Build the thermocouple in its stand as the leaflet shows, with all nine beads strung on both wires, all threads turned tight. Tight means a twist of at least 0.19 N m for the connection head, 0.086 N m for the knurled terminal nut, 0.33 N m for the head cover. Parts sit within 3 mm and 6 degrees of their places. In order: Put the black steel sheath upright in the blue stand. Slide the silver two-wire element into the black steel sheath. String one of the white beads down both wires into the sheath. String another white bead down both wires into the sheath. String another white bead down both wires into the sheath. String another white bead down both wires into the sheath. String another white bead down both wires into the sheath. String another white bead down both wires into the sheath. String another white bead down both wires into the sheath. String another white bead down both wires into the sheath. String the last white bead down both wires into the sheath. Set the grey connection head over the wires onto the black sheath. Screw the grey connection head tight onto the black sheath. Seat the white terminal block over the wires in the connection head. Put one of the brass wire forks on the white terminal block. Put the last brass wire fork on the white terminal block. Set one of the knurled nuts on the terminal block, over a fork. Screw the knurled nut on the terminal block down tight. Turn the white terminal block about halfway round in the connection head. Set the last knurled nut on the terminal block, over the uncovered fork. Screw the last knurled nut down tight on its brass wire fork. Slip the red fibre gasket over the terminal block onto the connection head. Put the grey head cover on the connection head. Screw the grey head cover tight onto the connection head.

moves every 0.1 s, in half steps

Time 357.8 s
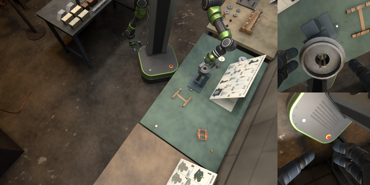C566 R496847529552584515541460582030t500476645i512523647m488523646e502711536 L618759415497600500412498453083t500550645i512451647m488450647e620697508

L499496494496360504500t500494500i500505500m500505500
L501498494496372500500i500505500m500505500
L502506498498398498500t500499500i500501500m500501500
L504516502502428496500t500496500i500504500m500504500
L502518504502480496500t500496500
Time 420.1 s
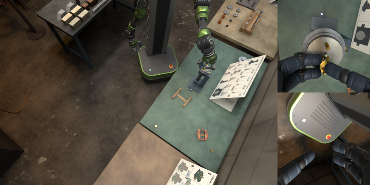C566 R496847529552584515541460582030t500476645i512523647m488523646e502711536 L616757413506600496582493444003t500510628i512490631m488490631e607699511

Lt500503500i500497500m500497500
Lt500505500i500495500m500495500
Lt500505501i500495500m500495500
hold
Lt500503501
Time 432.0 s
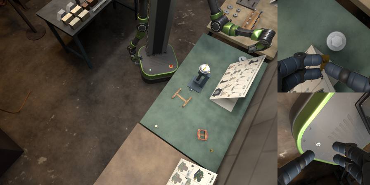C566 R496907529552584515541460582030t500476645i512523647m488523646e502772536 L720770461492597525600509500003t500510628i512490630m488490630e654745508

L398396432487510487500
L387412427485516490500
L377430422483520492500
L371446419484524496500
L365460421484526498500
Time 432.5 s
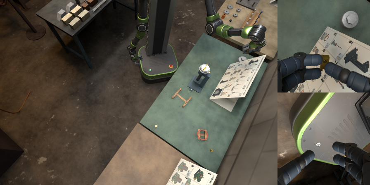C566 R496907529552584515541460582030t500476645i512523647m488523646e502772536 L695752443502599513599500486003t500510628i512490630m488490630e643746501

L361470424486526501500
L356478430486526503500
L354482434488528503500
L351488439487528505500
L349490443489528505500
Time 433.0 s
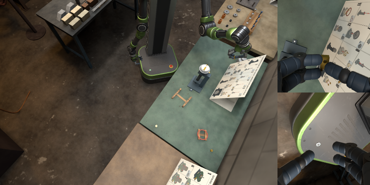C566 R496907529552584515541460582030t500476645i512523647m488523646e502772536 L665748428503600504594499467003t500510628i512490630m488490630e630747496

L348494451489528507500
L345496457491528507500
L351498465491528507500
L358500472493526507500
L377502480493522505500t500494496i500503499m500503499
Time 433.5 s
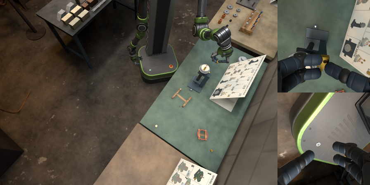C566 R496908529552584515541460582030t500476645i512523647m488523646e502772536 L634748420499600498586500449003t500510628i512490630m488490630e616748495

L397504488495518506500
L422508494496514504500
L450514497498510504500
L472516499
hold
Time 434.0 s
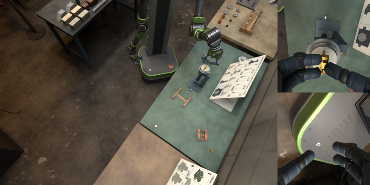C566 R496908529552584515541460582030t500476645i512523647m488523646e502772536 L620750418496600496582501442003t500509628i512489631m488489631e610750496

L494506501
hold
hold
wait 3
L504500504
L506500505
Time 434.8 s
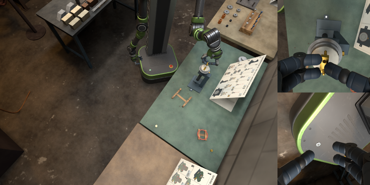C566 R496908529552584515541460582030t500476645i512523647m488523646e502772536 L620751418496600496582501442003t500509628i512489631m488489631e609750497

hold
hold
hold
L500500500505502507500
L500504498511504511500
L500506496
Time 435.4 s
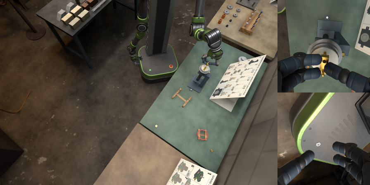C566 R496908529552584515541460582030t500476645i512523647m488523646e502772536 L620751418494600497581503442003t500509628i512489631m488489631e610749496

L500510498507502507500t500496498i500504498
L500512500
L500512502
L502514504
L502516502
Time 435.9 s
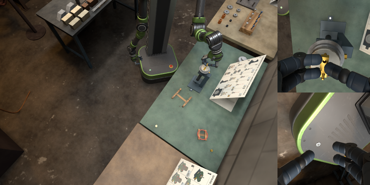C566 R496908529552584515541460582030t500476645i512523647m488523646e502772536 L620754418490600502580509441003t500509628i512489631m488489631e611749496

L502518502
L500518502
L500514502
hold
hold
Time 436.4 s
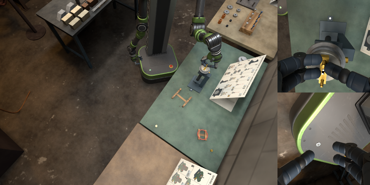C566 R496908529552584515541460582030t500476645i512523647m488523646e502772536 L620757418490600502580509441003t500509628i512489631m488489631e611750497

hold
Lt500497499i500502499m500502499
Lt500500499i500500501m500500501
Lt500502500i500498500m500498500
Lt500503500i500497500m500497500
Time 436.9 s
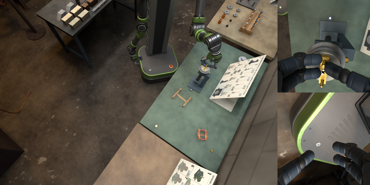C566 R496908529552584515541460582030t500476645i512523647m488523646e502772536 L620758418490600502580509441003t500510628i512489631m488489631e611750497

Lt500505500i500495499m500495500
Li500496500m500495500
Lt500503500i500497500m500496500
Lt500502501m500498500
L500488504t500502501
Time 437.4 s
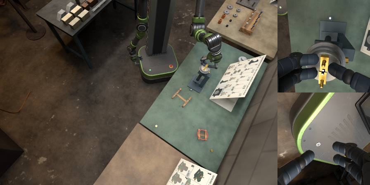C566 R496908529552584515541460582030t500476645i512523647m488523646e502772536 L620758417490600502580509441014t500515628i512484631m488484630e611750497

L500474502t500502501
L500462502
L502458502
L502464502
L502476502
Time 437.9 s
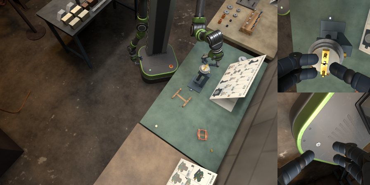C566 R496908529552584515541460582030t500476645i512523647m488523646e502772536 L620752418490600502580509441016t500517629i512484631m488484631e611748494

hold
hold
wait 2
Lt500503503i500498502m500498502
Lt500515512i500486511m500486511
Lt500536519i500465518m500465518
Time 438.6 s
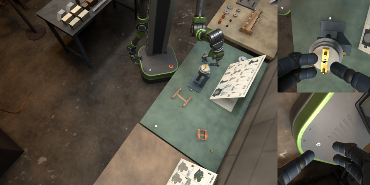C566 R496908529552584515541460582030t500476645i512523647m488523646e502772536 L620750418490600502580509441023t500521633i512481634m488481634e611747494

Lt500549514i500452514m500452514
Lt500543505i500456505m500457505
hold
Lt500512498i500487498m500487498
Lt500504499
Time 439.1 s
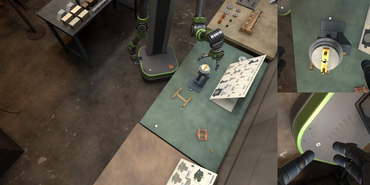C566 R496908529552584515541460582030t500476645i512523647m488523646e502772536 L620750418490600502580509441126t500572646i512429647m488430647e611747494

hold
L500496502t500492500i500509500m500510500
L500490502t500488500i500512500m500512500
Lt500490499m500511499
L500492502t500491499i500509499m500510499
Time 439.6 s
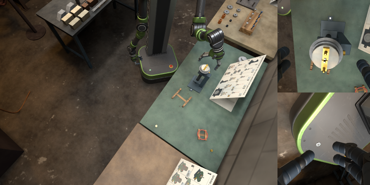C566 R496908529552584515541460582030t500476645i512523647m488523646e502772536 L620749418490600502580509441108t500563646i512437647m488438647e611747493

Lt500490499i500510499m500511499
Lt500489500i500511500m500512500
Lt500488500i500511500m500513500
Lt500488500i500512500m500513500
Lt500488500i500512500m500513500
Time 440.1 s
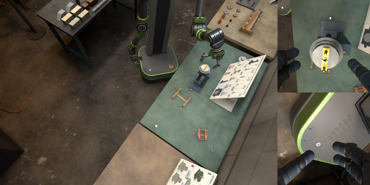C566 R496908529552584515541460582030t500476645i512523647m488523646e502772536 L620749418490600502580509441075t500547646i512454647m488456646e611747493

Lt500488500i500512500m500512500 B501499500
Lt500488500i500512500m500512500 B506497500
Lt500488500i500512500m500512500 B513493500
L500500498t500488500i500512500m500512500 B520488499
Lt500488500i500512500m500512500 B526484499
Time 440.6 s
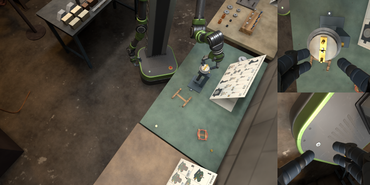C566 R493907522551584515541461582030t500476645i512523647m488523646e500772530 L618749411490599502580509441040t500529646i512471647m488474646e609747488

Lm500502500 B532480499
Lt500496499i500503499m500503500 B538477499
Lt500497500i500503500m500502500 B544474499
Lt500498500m500501500 B548472499
Lt500495499i500504499m500503499 B552469499
